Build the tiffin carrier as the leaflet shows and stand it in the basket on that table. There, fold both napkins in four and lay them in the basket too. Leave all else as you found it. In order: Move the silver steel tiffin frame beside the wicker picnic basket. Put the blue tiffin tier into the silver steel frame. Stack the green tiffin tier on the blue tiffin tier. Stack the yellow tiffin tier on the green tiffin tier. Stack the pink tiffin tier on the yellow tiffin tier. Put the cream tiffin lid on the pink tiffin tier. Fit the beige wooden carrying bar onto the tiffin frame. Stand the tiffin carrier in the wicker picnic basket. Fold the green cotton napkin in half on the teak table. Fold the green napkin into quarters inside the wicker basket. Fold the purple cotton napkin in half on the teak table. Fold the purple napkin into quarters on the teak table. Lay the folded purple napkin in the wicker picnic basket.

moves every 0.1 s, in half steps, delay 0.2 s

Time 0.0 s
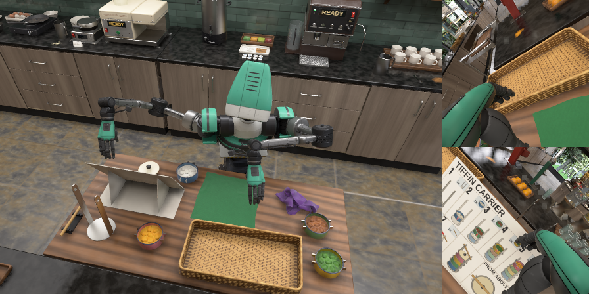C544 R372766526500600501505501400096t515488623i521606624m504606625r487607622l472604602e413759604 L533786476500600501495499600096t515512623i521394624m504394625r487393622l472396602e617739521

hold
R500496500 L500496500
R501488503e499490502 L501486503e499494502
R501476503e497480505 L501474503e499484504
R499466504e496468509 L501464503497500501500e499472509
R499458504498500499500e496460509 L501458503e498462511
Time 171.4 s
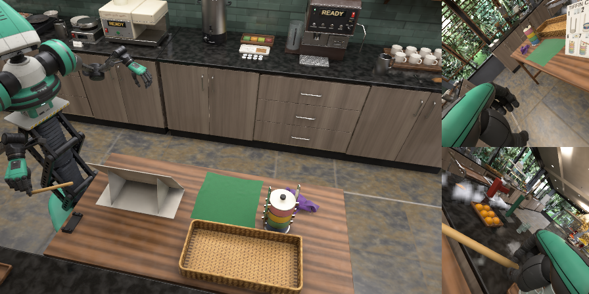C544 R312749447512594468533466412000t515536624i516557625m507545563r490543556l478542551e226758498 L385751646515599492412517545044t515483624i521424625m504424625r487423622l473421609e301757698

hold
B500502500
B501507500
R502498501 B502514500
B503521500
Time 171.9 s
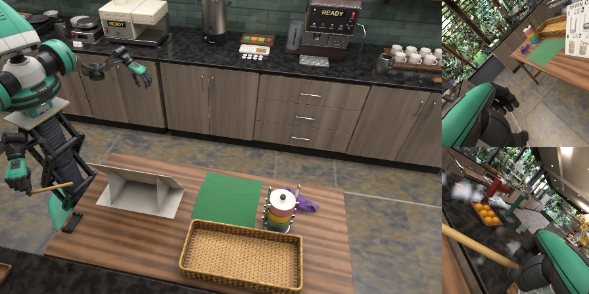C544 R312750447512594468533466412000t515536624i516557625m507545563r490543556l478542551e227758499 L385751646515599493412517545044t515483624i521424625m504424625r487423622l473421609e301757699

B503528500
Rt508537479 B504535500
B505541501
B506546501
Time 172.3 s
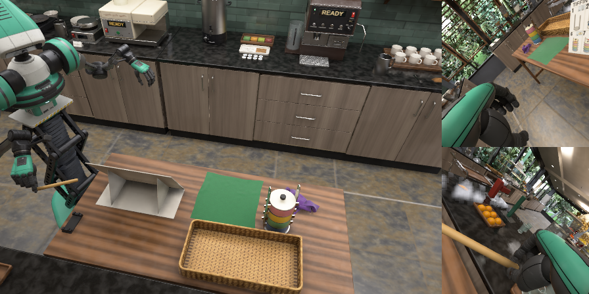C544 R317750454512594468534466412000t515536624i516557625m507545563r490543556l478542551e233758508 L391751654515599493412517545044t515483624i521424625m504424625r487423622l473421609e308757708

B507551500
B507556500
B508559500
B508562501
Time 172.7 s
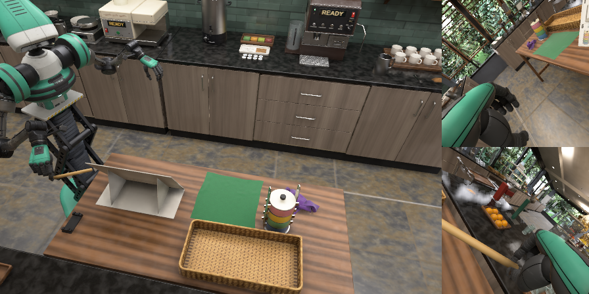C544 R329749471512594468534466412000t516536623i516557625m507545563r490543556l478542551e245758526 L402751671515599493412517545044t515483624i521424625m504424625r487423622l473421609e319757725

B508564501
B508565500
B508565500
B508565500
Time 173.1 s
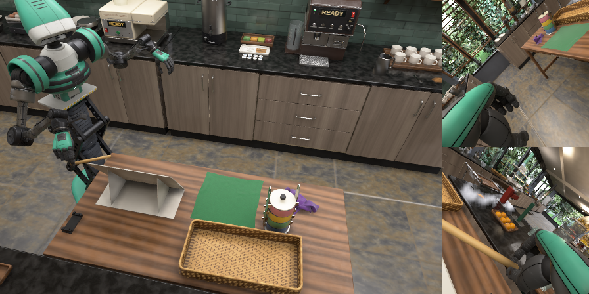C544 R344749493512594468534466412000t516536623i516557625m507545563r490543556l478542551e260758548 L417751693515599493412517544044t515483624i521424625m504424625r487423622l473421609e334757747

B508564501
B508561501
B507558500
B507554500
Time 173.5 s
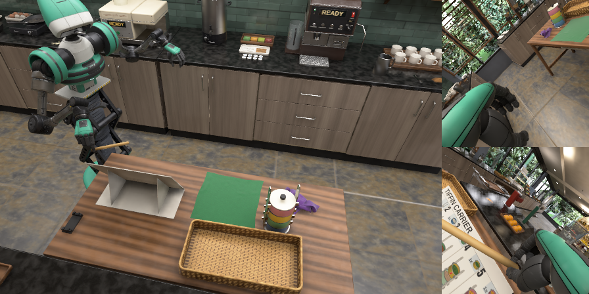C544 R359749516512594468534466412000t516536623i516557625m507545563r490543556l478542551e275758570 L432751716515599493412517544044t515483624i521424625m504424625r487423622l473421609e349757770

B507550500
B506544501
B505539500
B504533500
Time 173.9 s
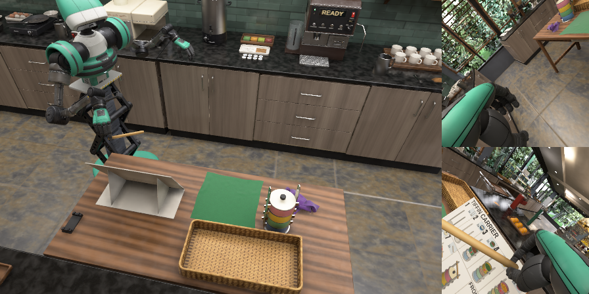C544 R372749535512594468534466412000t516536623i516557625m507545563r490543556l478542551e287758587 L445751734515599492412517544044t515483624i521424625m504424625r487423622l473421609e361757787

B503526500
B502519501
B502512500
hold
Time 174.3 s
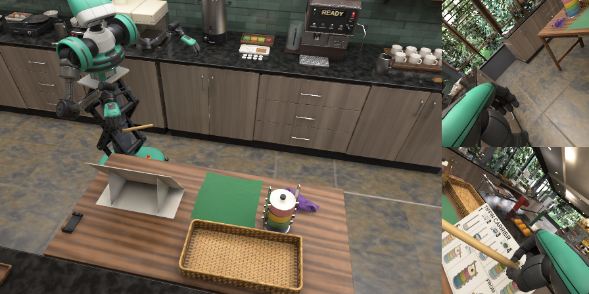C544 R379749546512594468534465413000t516536623i516557625m507545563r490543556l478542551e294758597 L452751746515599492412517544044t515483624i521424625m504424625r487423622l473421609e367757797

B502500500
B504500499
B507501498
B509502498
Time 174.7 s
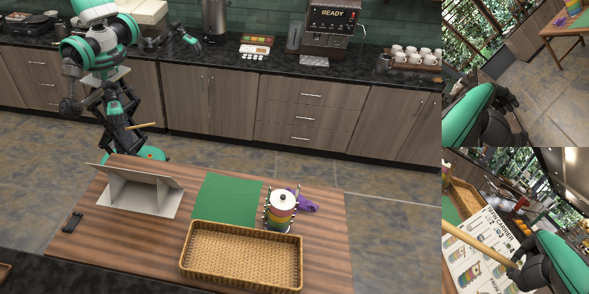C544 R380749547512594468534466412000t516536623i516557625m507545563r490543556l478542551e295758598 L453751746515599492412517544044t515483624i521424625m504424625r487423622l473421609e369757798

B512502498
B516502497
B519502496
B521503496
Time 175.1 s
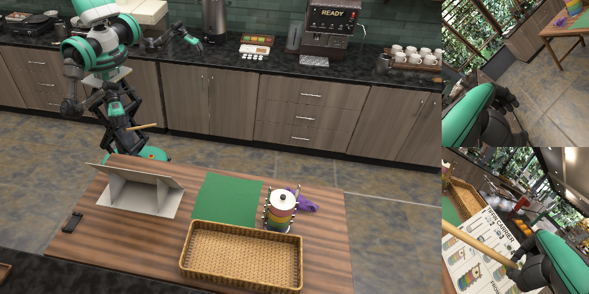C544 R384749545512594468533466412000t516536623i516557625m507545563r490543556l478542551e299758596 L458751745515599492412517545044t515483624i521424625m504424625r487423622l473421609e374757796

B523504495
B526504495
B529504494
B531505494
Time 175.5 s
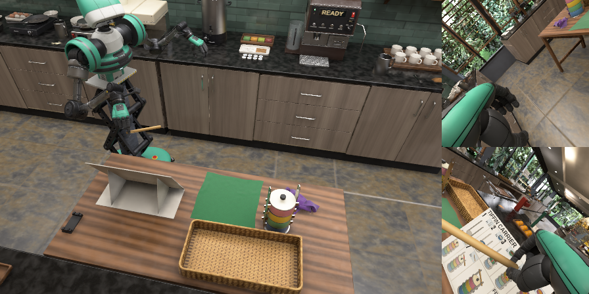C544 R390749541512594468532466412000t516536623i516557625m507545563r490543556l478542551e307758594 L467751739515599492413517546044t515483624i521424625m504424625r487423622l473421609e385757792

B533506493
B535506493
B538505492
B539506492
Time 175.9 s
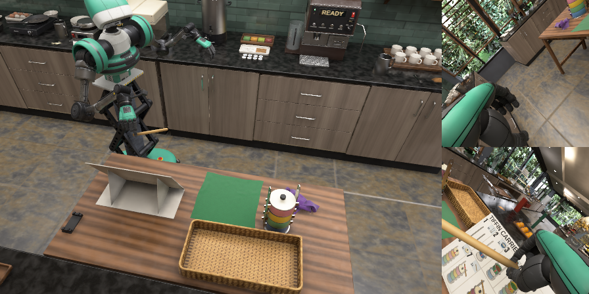C544 R400749536511594467531466411000t516536623i516557625m507545563r490543556l478542551e318758590 L480751733515599492414517548044t515483624i521424625m504424625r487423622l473421609e400757786

B541506492
B543507492
B545507491
Rt507537481i509461476 B545507490
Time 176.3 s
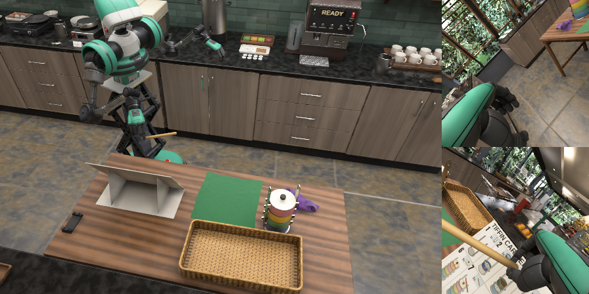C544 R412749529510594467529466411000t516536623i516557625m507545563r490543556l478542551e332758584 L497751724515599492415517549044t515483624i521424625m504424625r487423622l473421609e418757779

B546507490
B548507491
B549508491
B549508490
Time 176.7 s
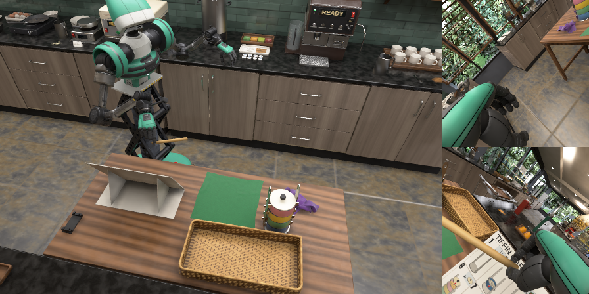C544 R426749520509594467526466410000t517535624i516557625m507545563r490543556l478542551e347758578 L516751713515599491416517552044t515483624i521424625m504424625r487423622l473421609e439757770

B550508489
B551507490
B551507490
Rt503537480 B550508490
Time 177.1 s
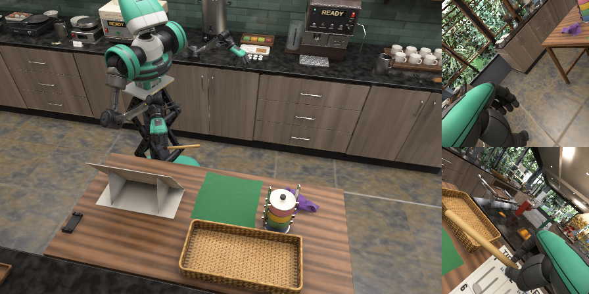C544 R441749511508594467523466409000t518536624i516557625m507545563r490543556l478542551e364758570 L536751700514599491418517554044t515483624i521424625m504424625r487423622l473421609e461757760

B550508490
B550508490
B550507490
R500500500 B549507490
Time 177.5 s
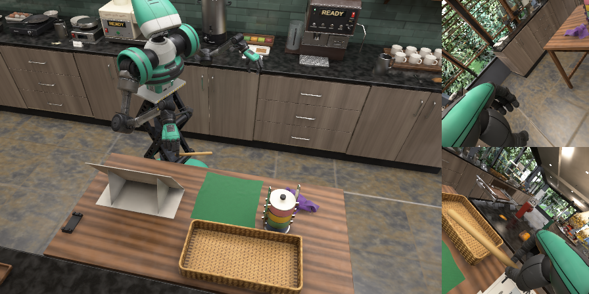C544 R455749500507594466521466408000t518536624i516557625m507545563r490543556l478542551e380758563 L556751687514599490419517557044t515483624i521424625m504424625r487423622l473421609e483757749

B549507490
B548508490
B547507490
B545507491
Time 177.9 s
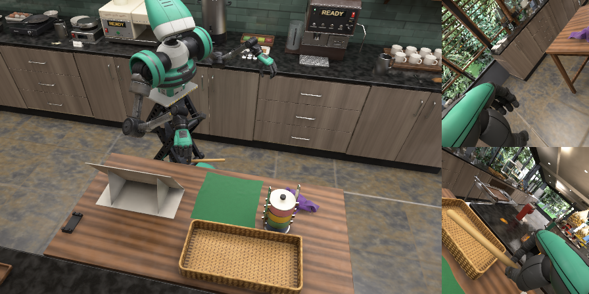C544 R469749490506594466518466408000t518536624i516557625m507545563r490543556l478542551e396758554 L576751674514599490421517559044t515483624i521424625m504424625r487423622l473421609e504757738

Rt502537480i509461475 B544507491
B542507492
B540506492
B539506492
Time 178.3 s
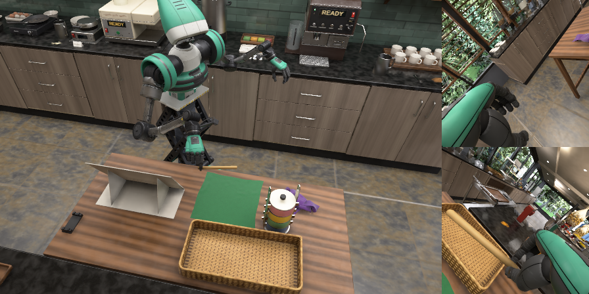C544 R482749480505594466516466407000t518536624i516557625m507545563r490543556l478542551e410758547 L593751661513599490423517561044t515483624i521424625m504424625r487423622l473421609e522757727

B537505492
B535505493
B532505494
B530505494
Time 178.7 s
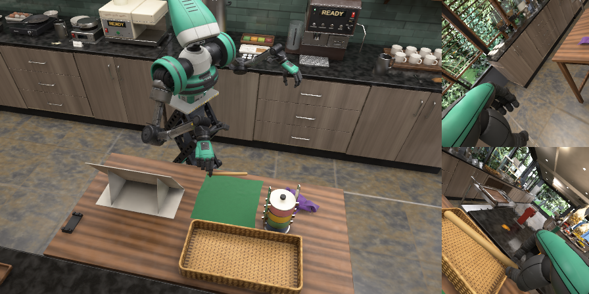C544 R492749471505594466514466407000t517536624i516557625m507545563r490543556l478542551e421758540 L607751650513599489424517563044t515483624i521424625m504424625r487423622l473421609e538757718

B528504494
B526504495
Rt502536481 B523504495
B520504496
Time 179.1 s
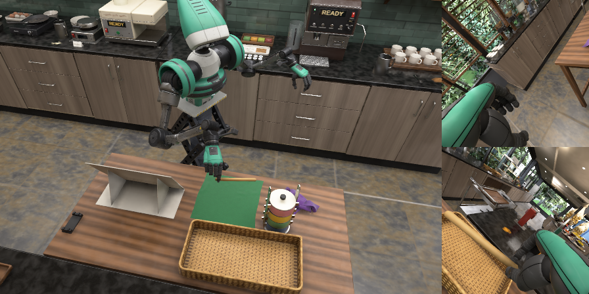C544 R500749465504594466512466407000t517536624i516557625m507545563r490543556l478542551e430758534 L618751641513599489425517564044t515483624i521424625m504424625r487423622l473421609e549757710

B518503496
B515502497
B512502498
B509501499
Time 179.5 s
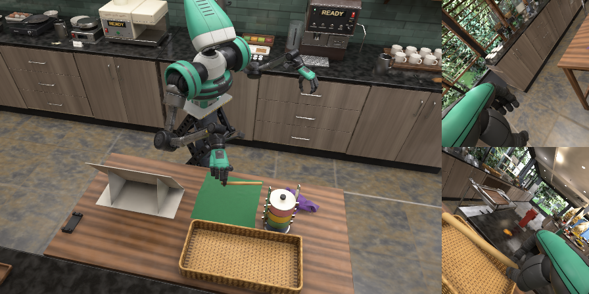C544 R505749460504594466511466407000t516536624i516557625m507545563r490543556l478542551e435758531 L626751635513599489426517565044t515483624i521424625m504424625r487423622l473421609e557757706

B506501499
hold
hold
hold
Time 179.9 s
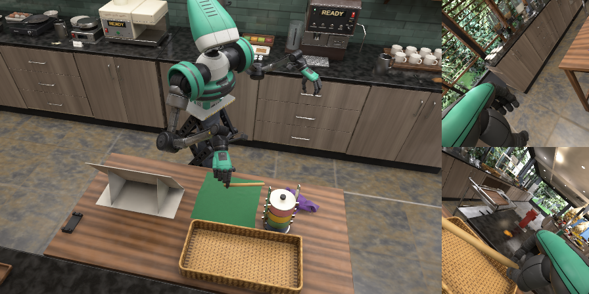C544 R507750458503594466510466407000t515536624i516557625m507545563r490543556l478542551e437758530 L629751632513599489426517565044t515483624i521424625m504424625r487423622l473421609e560757704

hold
hold
hold
R505520503
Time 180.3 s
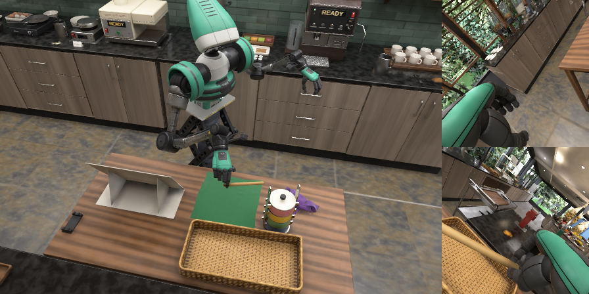C544 R507749458504594466510466407000t514536624i516557625m507545563r490543556l478542551e437758530 L628751633513599489426517565044t515483624i521424625m504424625r487423622l473421609e560757704

R506542509500498500500
R508562513
R510570514500498500500
R511564512
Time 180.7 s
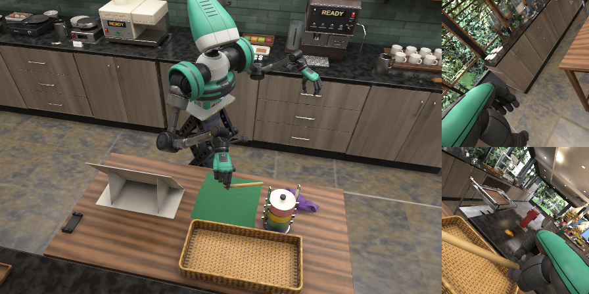C544 R508755459504594466511466407000t513536623i516557625m507545563r490543556l478542551e436761533 L628751633513599489426517565044t515483624i521424625m504424625r487423622l473421609e560757704

R507546507t509536481
R504524505
hold
R500500500
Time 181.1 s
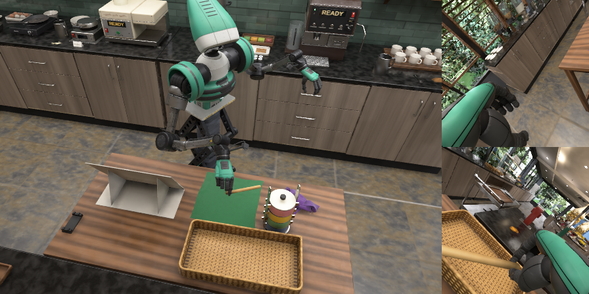C544 R510767461504594466512466407000t511536623i516557625m507545563r490543556l478542551e435764537 L628751633513599489426517565044t515483624i521424625m504424625r487423622l473421609e560757704

hold
Rt512536481
R501498498501506496500
R502498497501512491500
R505498496501518488500
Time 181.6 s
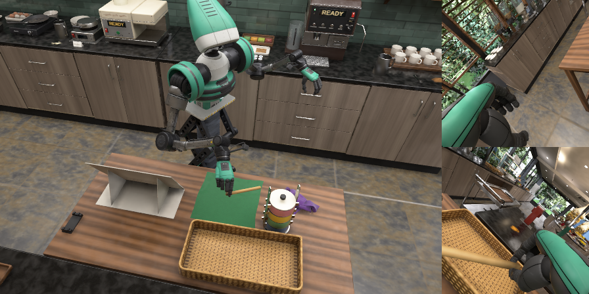C544 R510767461504594466511466407000t512536623i516557625m507545563r490543556l478542551e435764537 L628751633513599489426517565044t515483624i521424625m504424625r487423622l473421609e560757704

R505498496502522487500
R503498495502524487500
R505498493501524488500
R503498495500520490500
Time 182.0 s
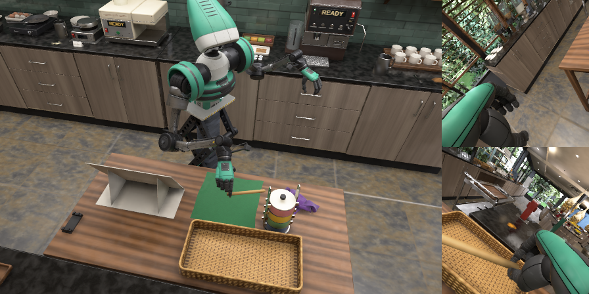C544 R511767460508594466496467406000t514536624i516557625m507545563r490543556l478542551e440766538 L628751633513599489426517565044t515483624i521424625m504424625r487423622l473421609e560757704

R502498497501514491500
hold
hold
hold
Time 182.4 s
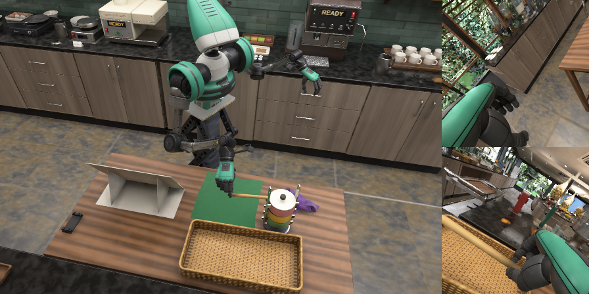C544 R512766459511593466481468407000t517535624i516557625m507545563r490543556l478542551e445767539 L628751633513599489426517565044t515483624i521424625m504424625r487423622l473421609e560757704

R500500500499498502500
R500500500499496502500e492494494
R500500500501492503500
R500498500499488504500t503537480
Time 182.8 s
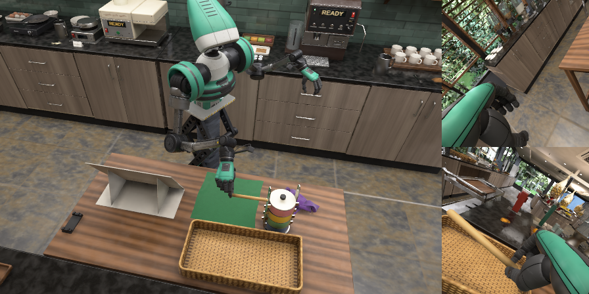C544 R512766459510593466482468407000t519535624i516557625m507545563r490543556l478542551e444767538 L628751633513599489426517565044t515483624i521424625m504424625r487423622l473421609e559757704

R498500499498484506500
R498500499500482507500
R500500500500480507500
R499498502500478507500t502537480
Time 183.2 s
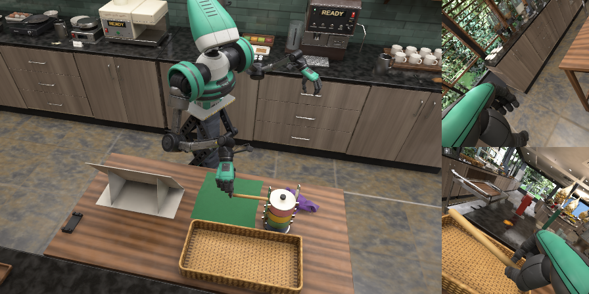C544 R512766459510594466492467406000t519535624i516557625m507545563r490543556l478542551e440766538 L628751633513599489426517565044t515483624i521424625m504424625r487423622l473421609e559757704

R497498501499478509500
R498498499498480506500
R498500499498482506500
R500500500499486504500
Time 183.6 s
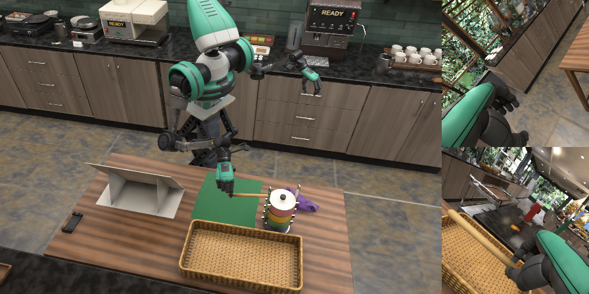C544 R511766459509594467509466406000t518535624i516557625m507545563r490543556l478542551e435764537 L628751633513599489426517565044t515483624i521424625m504424625r487423622l473421609e559757704

R500500500499490504500
R500500500501494503500t502537481
hold
hold
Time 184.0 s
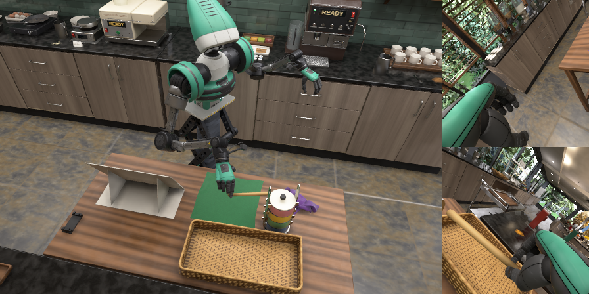C544 R511767459509594467519466408000t518535624i516557625m507545563r490543556l478542551e433763536 L628751633513599489426517565044t515483624i521424625m504424625r487423622l473421609e559757704

R502500501500498500500
R503500502500496500500
R504500501499494502500
R507498500501492503500
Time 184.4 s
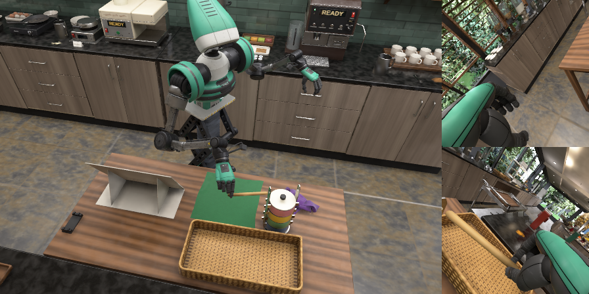C544 R512767459509594468520467408001t518535624i516557625m507545563r490543556l478542551e433763536 L628751633513599489426517565044t515483624i521424625m504424625r487423622l473421609e559757704

R507498500501492503500t501537481
R504498501
hold
hold
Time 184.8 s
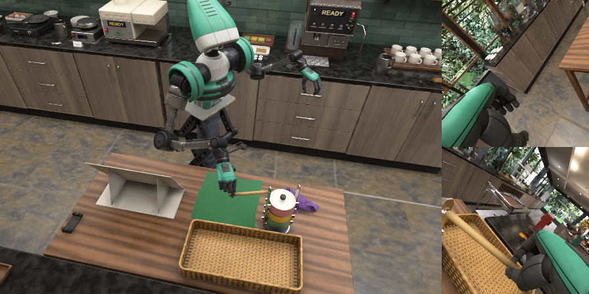C544 R513767459509594468525467409001t517535624i516557625m507545563r490543556l478542551e433762535 L628751633513599489426517565044t515483624i521424625m504424625r487423622l473421609e559757704

Rt505533484i508464479
R497500501t507530487i507467482
Rt510527489i506470484
Rt511526489i506472485
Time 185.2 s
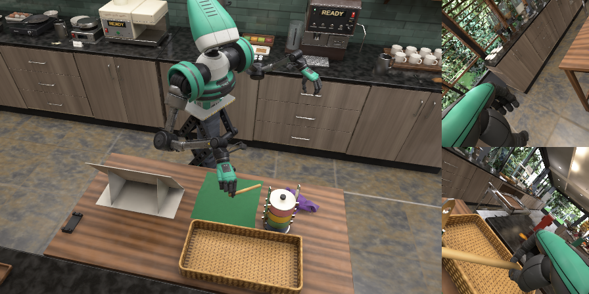C544 R513766460509594468525467409000t509536623i516556625m507545563r490543556l478542551e433762536 L628751633513599489426517565044t515483624i521424625m504424625r487423622l473421609e559757704

Rt511526490i505474487
Rt510525490i505475487
Rt509525490i505476488
hold
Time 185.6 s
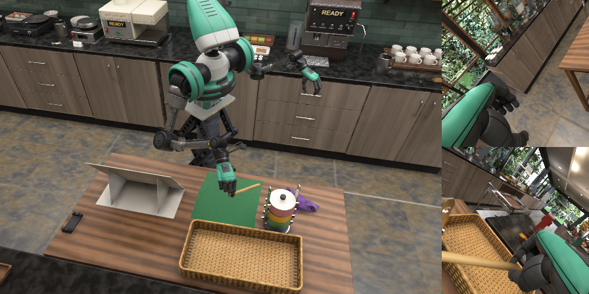C544 R513767460509594468525467409001t512534624i516556625m507545563r490543556l478542551e432762536 L628751633513599489426517565044t515483624i521424625m504424625r487423622l473421609e559757704

Rt506524491i505477489
hold
hold
hold
